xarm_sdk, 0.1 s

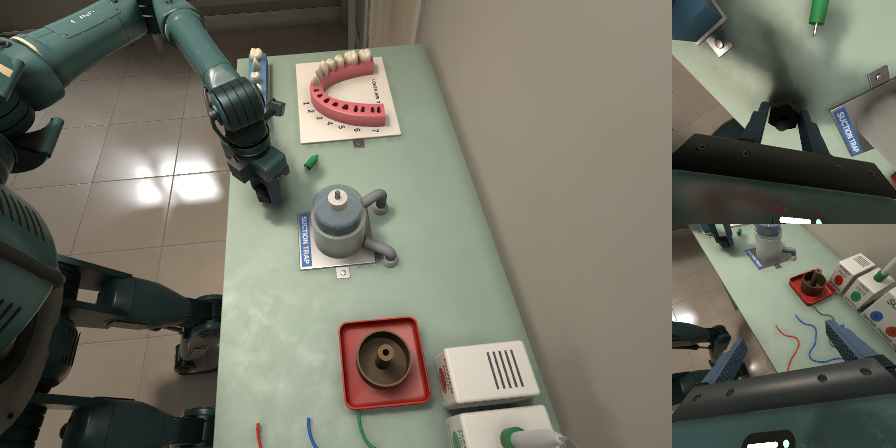R 315 -258 161, 49 63 -60, 87 -41 28, 110. L 382 227 32, 1 1 -100, 71 -70 0, 41. Base. Camera 490 -208 609, 3 51 -86, 100 -9 -2
right.set_servo_cartesian([315.3, -257.7, 161.5, 155.0, -48.2, 84.1])
right.set_gripper_position(850)
left.set_servo_cartesian([382.5, 227.0, 32.0, 180.0, -0.6, 45.2])
left.set_gripper_position(316)
base.move(0.0, 0.0, 0.0)

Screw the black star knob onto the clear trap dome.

right.set_servo_cartesian([315.1, -257.9, 161.5, 155.0, -48.2, 84.1])
left.set_servo_cartesian([385.1, 224.5, 81.5, 180.0, -0.5, 53.4])
left.set_gripper_position(239)
